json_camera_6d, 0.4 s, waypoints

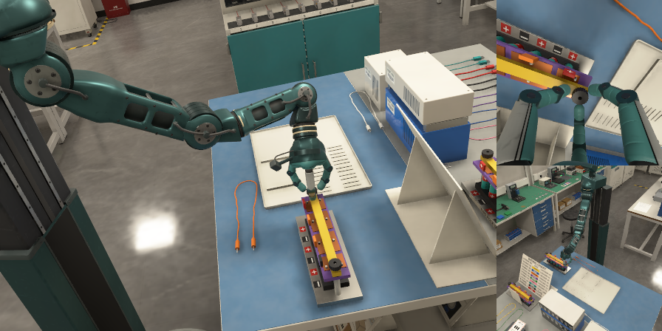R 166 61 1203, 18 80 57, 6 -58 81, 34, tips 0 -25 152, 22 13 152, -22 13 152. Base. Camera 880, -18 -80 -57
{"arm": {"position": [0.166, 0.061, 1.203], "rotation": [-0.982, 0.111, 0.151, 0.059, -0.584, 0.810], "gripper": 0.034, "thumb": [0.000, -0.025, 0.152], "index": [0.022, 0.013, 0.152], "middle": [-0.022, 0.013, 0.152]}, "base": [0.000, 0.000, 0.000]}

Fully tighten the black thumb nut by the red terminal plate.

{"arm": {"position": [0.167, 0.041, 1.190], "rotation": [-0.981, 0.141, 0.130, 0.022, -0.589, 0.808], "gripper": 0.048, "thumb": [0.000, -0.035, 0.152], "index": [0.029, 0.017, 0.152], "middle": [-0.030, 0.017, 0.152]}, "base": [0.000, 0.000, 0.000]}
